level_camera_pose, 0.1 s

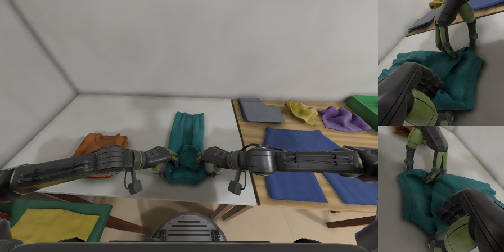R 62 499 215, -22 98 -2, -76 -15 64, 39, tips 15 19 124, 21 73 125, 4 73 125, -13 73 121, -27 75 109. L -78 499 215, 23 97 -2, -76 16 -63, 38, tips 15 -20 124, 21 -73 126, 4 -74 125, -13 -73 122, -28 -74 109. Base. Camera 1298, 0 75 66, 100 0 0
R516625304478598498424485564039t500500500i500500500m500500500r500500500l500500500 L480625304523597498424516437038t500500500i500500500m500500500r500500500l500500500 B500500500

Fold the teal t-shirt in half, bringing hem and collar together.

R515626304477597499425483564032t500504500i500496500m500495500r500495500l500495500 L481625304524597498424518437030t500496500i500506499m500504500r500506500l500506500
